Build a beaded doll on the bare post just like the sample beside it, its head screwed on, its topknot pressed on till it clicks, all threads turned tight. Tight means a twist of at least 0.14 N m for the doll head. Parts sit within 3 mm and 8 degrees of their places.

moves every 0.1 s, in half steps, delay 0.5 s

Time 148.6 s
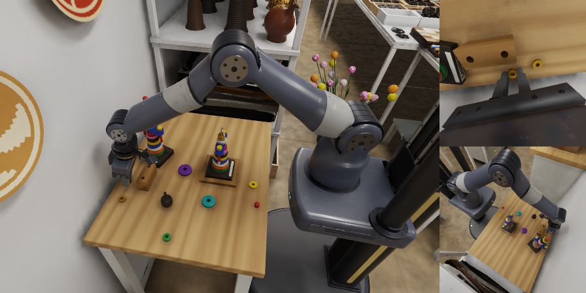C542 R430659379484599501498500400020e511554378

R589448527
R592448528
R593446526
R593446526
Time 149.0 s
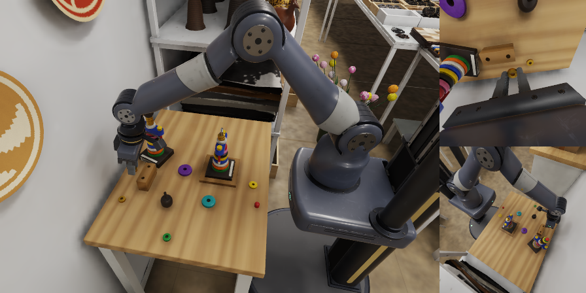C542 R441645379483599501498500400020e519542377

R591448526
R591448526
R591450526
R594454527
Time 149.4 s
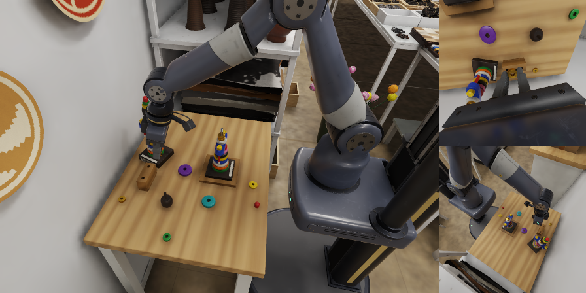C542 R460633385483599501498500400020e536526380

R596466527
R593478526
R574494521
R551508516
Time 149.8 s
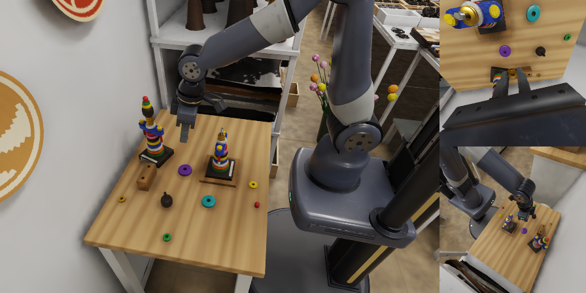C542 R480622390483599501498500400020e556516381

R526508508
R508502503
hold
hold
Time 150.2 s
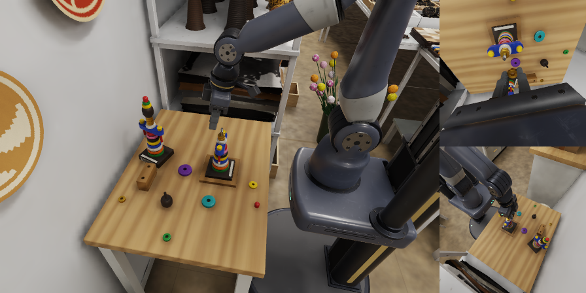C542 R502615396483599500498500400020e580510379

hold
hold
R499500503
hold
hold
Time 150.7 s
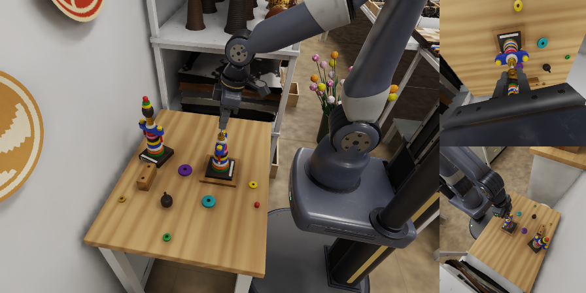C542 R506616397484599501498500400020e582510378

R500500500
hold
R500502500
R500508500
R502514499
R503518501
R501520502
R500522500
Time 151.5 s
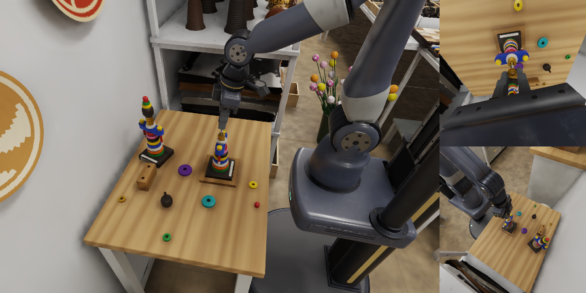C542 R505617397484599501498500400020e581510379

R500526500
R501522502
R501514502498500501515
hold
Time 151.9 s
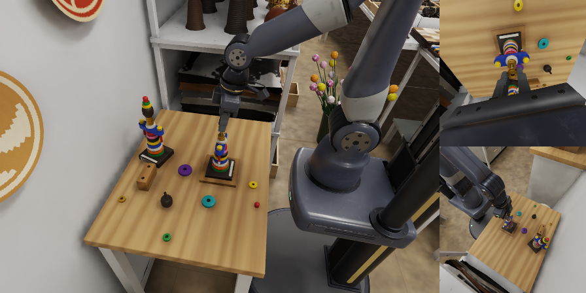C542 R505619397484599501498500400020e580510379

R500502500
hold
hold
hold
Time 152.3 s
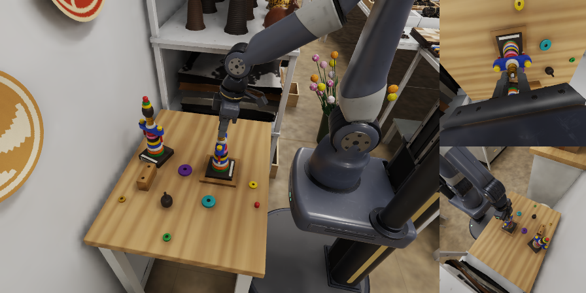C542 R505625397484599500498500400020e575510380

R496480502
R489462501
R469464499
R447478494
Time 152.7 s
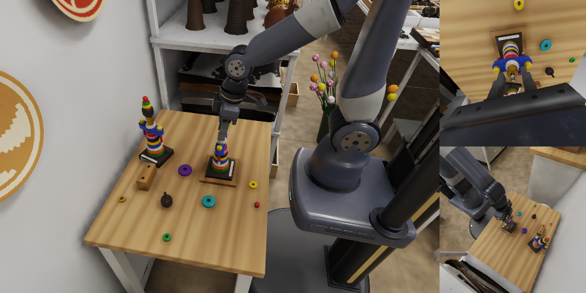C542 R505626397483599500498499400035e575510380

R428506482
R417530472500500500509
R414544467
R415546464
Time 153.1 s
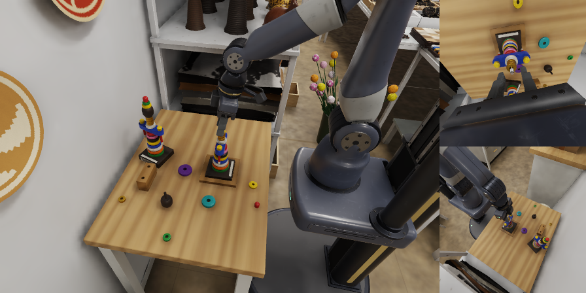C542 R503621397483599500498499400035e577510380

R417548463
R417550463
R420548464
R419548462
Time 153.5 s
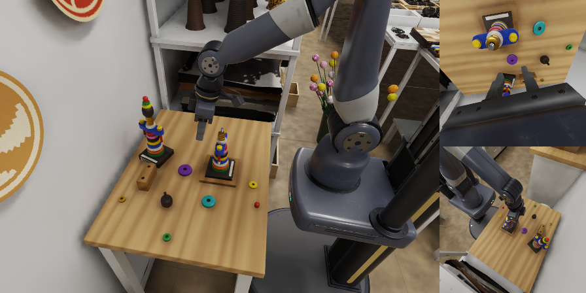C542 R487623392484599500498500400044e565513381

R420548464
R417548463
R417548463
R417548463
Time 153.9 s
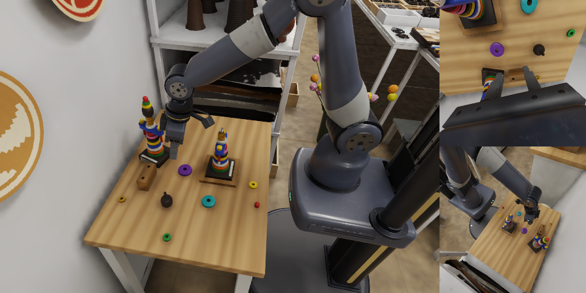C542 R466636383484599500498500400044e540524379

R418546465
R423544467
R442534474
R459522482
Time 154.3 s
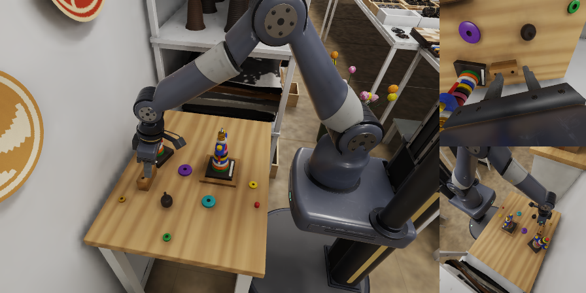C542 R447647375484599500498500400044e524537376

R479510492
hold
hold
hold
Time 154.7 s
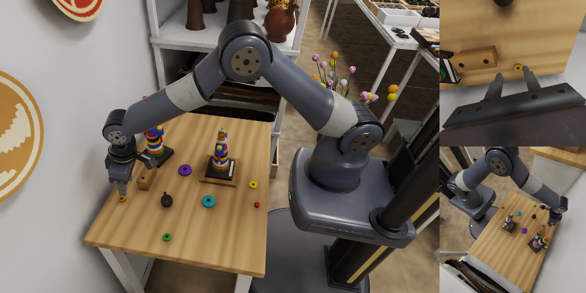C542 R432656368484599500498500400044e514550373

hold
hold
R503496501
hold
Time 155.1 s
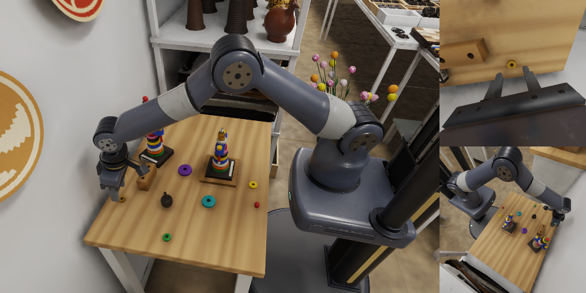C542 R428658366484599500498500400044e510556371

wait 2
R503510501
R503524501501500502494
R503530501
R501528502
R501524502
